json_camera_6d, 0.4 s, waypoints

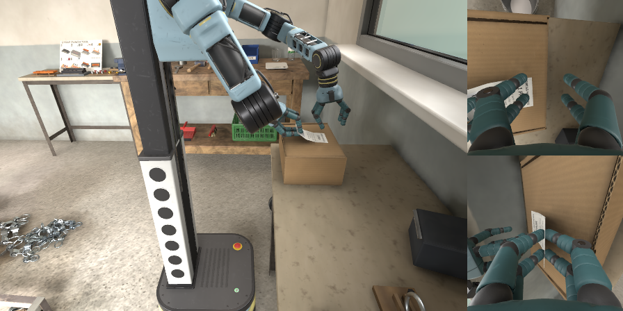R 224 -90 944, 82 53 22, -56 69 45, 0, tips 18 -6 130, 19 5 130, -19 4 131, -19 -7 131. L 344 -120 955, 24 86 46, 97 -17 -19, 53, tips 19 35 131, 19 -35 131, -19 -34 131, -19 35 131. Base. Camera 1327, -4 -87 -49
{"right": {"position": [0.224, -0.090, 0.944], "rotation": [-0.087, 0.492, -0.866, -0.561, 0.694, 0.451], "gripper": 0.000, "thumb": [0.018, -0.006, 0.130], "index": [0.019, 0.005, 0.130], "middle": [-0.019, 0.004, 0.131], "ring": [-0.019, -0.007, 0.131]}, "left": {"position": [0.344, -0.120, 0.955], "rotation": [0.085, -0.491, 0.867, 0.968, -0.166, -0.189], "gripper": 0.053, "thumb": [0.019, 0.035, 0.131], "index": [0.019, -0.035, 0.131], "middle": [-0.019, -0.034, 0.131], "ring": [-0.019, 0.035, 0.131]}, "base": [0.000, 0.000, 0.000]}

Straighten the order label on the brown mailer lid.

{"right": {"position": [0.222, -0.086, 0.947], "rotation": [-0.088, 0.495, -0.865, -0.638, 0.639, 0.430], "gripper": 0.000, "thumb": [0.018, 0.003, 0.126], "index": [0.019, -0.006, 0.125], "middle": [-0.019, -0.010, 0.124], "ring": [-0.019, 0.010, 0.122]}, "left": {"position": [0.345, -0.084, 0.948], "rotation": [0.085, -0.483, 0.871, 0.968, -0.167, -0.187], "gripper": 0.054, "thumb": [0.019, 0.036, 0.131], "index": [0.019, -0.034, 0.131], "middle": [-0.019, -0.035, 0.131], "ring": [-0.019, 0.035, 0.131]}, "base": [0.000, 0.000, 0.000]}
